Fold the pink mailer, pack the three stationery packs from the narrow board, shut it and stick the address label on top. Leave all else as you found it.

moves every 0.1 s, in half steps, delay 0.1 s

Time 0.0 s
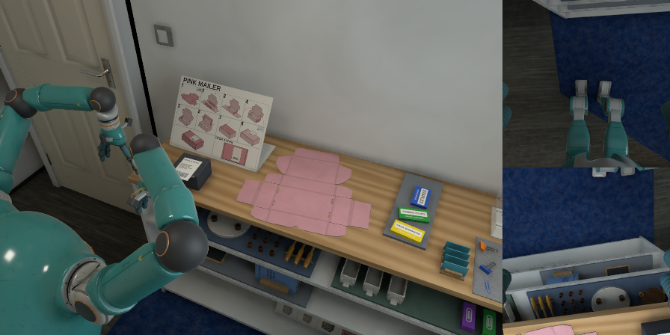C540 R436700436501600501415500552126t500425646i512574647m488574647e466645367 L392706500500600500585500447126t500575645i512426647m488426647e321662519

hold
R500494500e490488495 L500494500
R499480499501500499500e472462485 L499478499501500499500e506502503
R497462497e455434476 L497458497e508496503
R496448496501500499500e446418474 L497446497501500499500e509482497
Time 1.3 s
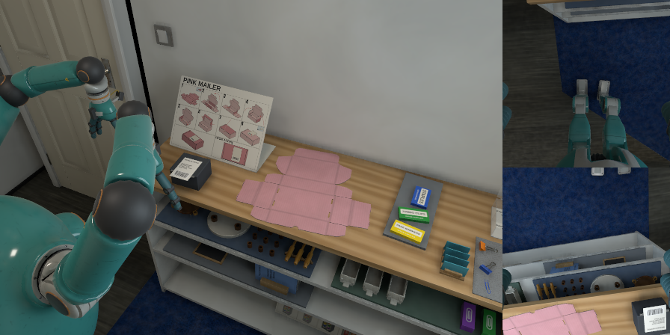C540 R435677435502600503415500552126t500425646i512574647m488574647e448614360 L392682499501600502585500447126t500575645i512426647m488426647e322648513

R507500507496500501500e501484516 L505506509496500501500e500500483
R504508507497500503500 L503514506e506510497
hold
hold
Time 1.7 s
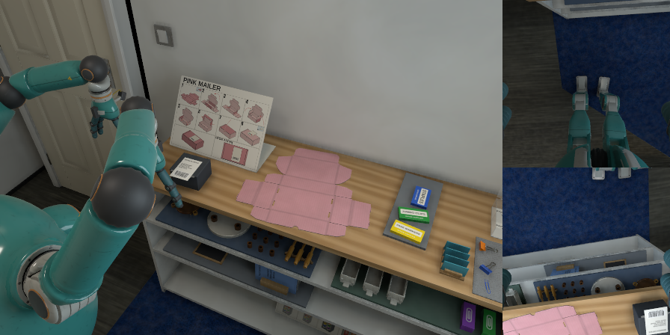C540 R436676437500600500415500552126t500425646i512574647m488574647e448609363 L393683500500600499585500447126t500575645i512426647m488426647e322647510

L500488497501500499500
hold
B500499500
B501496500
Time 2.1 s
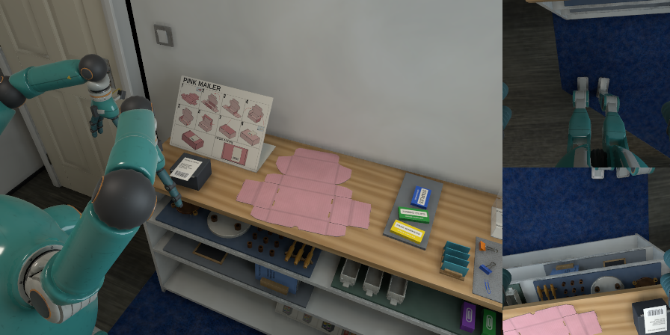C540 R436676436500600501415500552126t500425646i512574647m488574647e449610362 L393682499500600500585500447126t500575645i512426647m488426647e322647510

L500498500 B503493501
B504491502
L501498499 B504488502
B505485502
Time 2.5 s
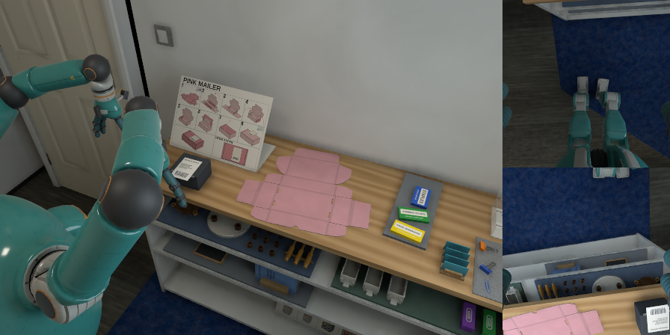C540 R439676436500600501415500552126t500425646i512574647m488574647e451610362 L395682499501600500585500447126t500575645i512426647m488426647e324647509

B506482502
B507480503
B508478503
B509475503
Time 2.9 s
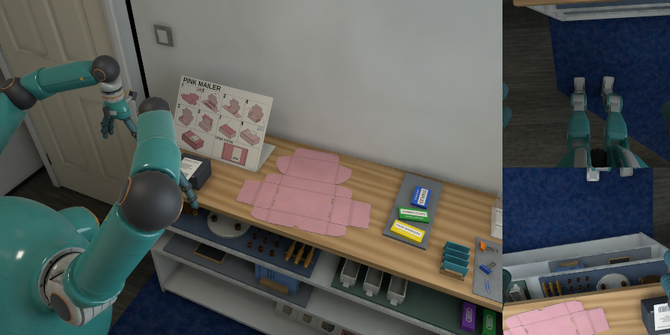C540 R447676435500600501414500551126t500425646i512574647m488574647e459610361 L403682498501600500585500448126t500575645i512426647m488426647e331647507

B510473504
R501500499 B510471504
B511470504
B511468504
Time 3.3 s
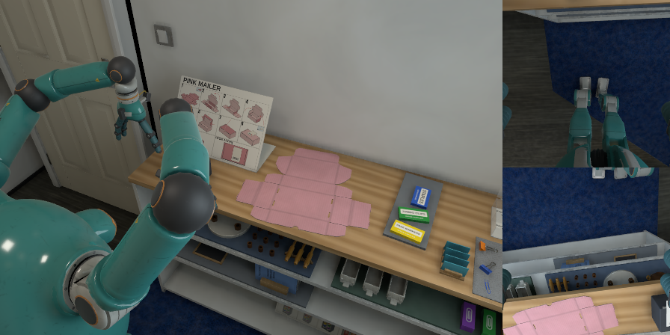C540 R459676433500600501414500551126t500425646i512574647m488574647e471610360 L414682496501600500586500449126t500575645i512426647m488426647e341647505

B512466505
B513464505
B513463505
B513462505
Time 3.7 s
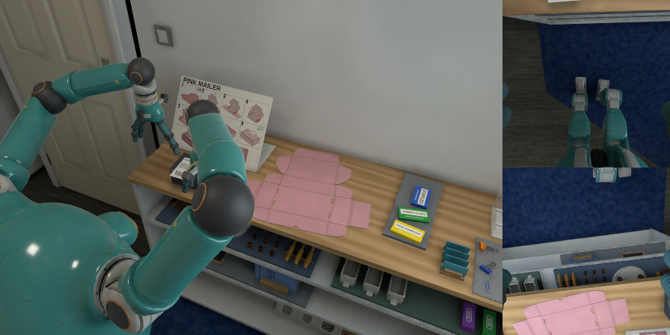C540 R474676431500600501413500549126t500425646i512574647m488574647e487610358 L428681493501600500587500450126t500575645i512426647m488426647e355647501

B514462505
B514460506
B514460506
B515459506
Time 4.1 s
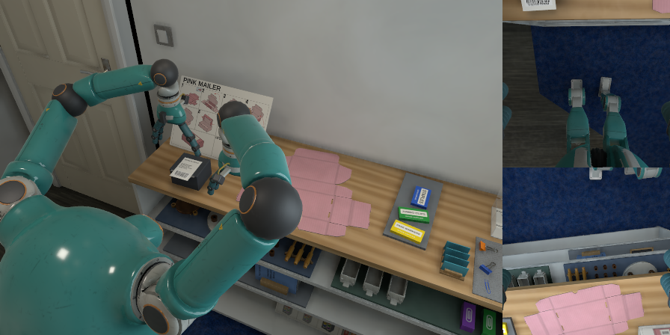C540 R491676430500600501412500548126t500425646i512574647m488574647e505610356 L444681491501600500587500451126t500575645i512426647m488426647e370647498

B515460505
B514460505
B514461505
B514461506
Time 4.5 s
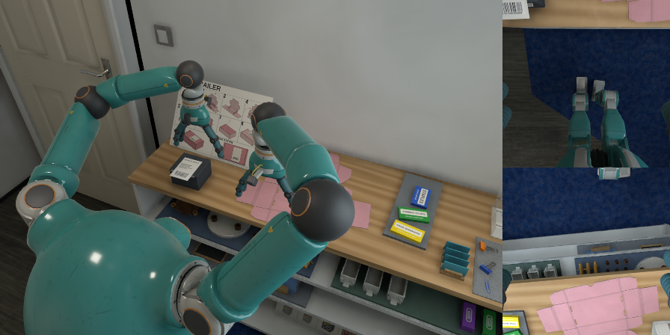C540 R508676428500600501411500546126t500425646i512574647m488574647e524610355 L461682488500600500588500453126t500575645i512426647m488426647e387647494

B514462506
B513463505
B513463505
B512464505
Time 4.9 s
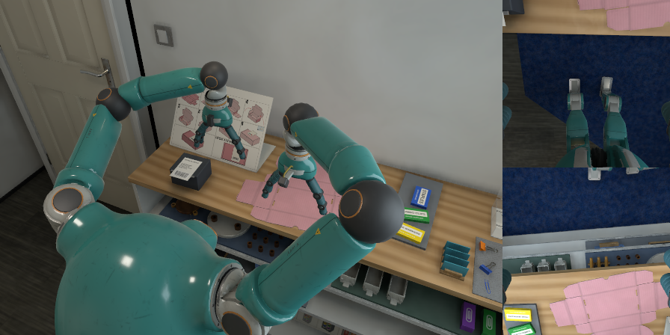C540 R525676427500600501411500545126t500425646i512574647m488574647e542610354 L476681486501600500589500454126t500575645i512426647m488426647e402647491

B512467504
B511469504
B511470504
B510471504
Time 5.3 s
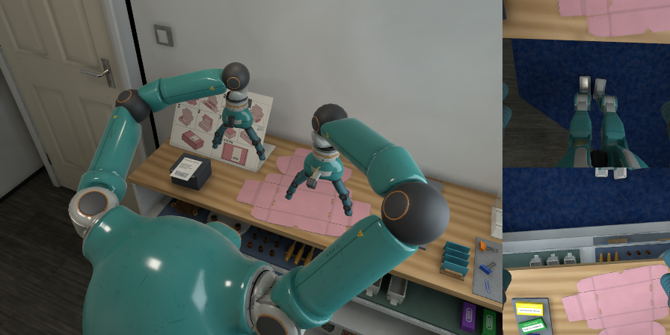C540 R539676426500600501410500544126t500425646i512574647m488574647e557610354 L490681485500600500590500455126t500575645i512426647m488426647e416647488

B509474504
B509476504
B508479503
B507481502
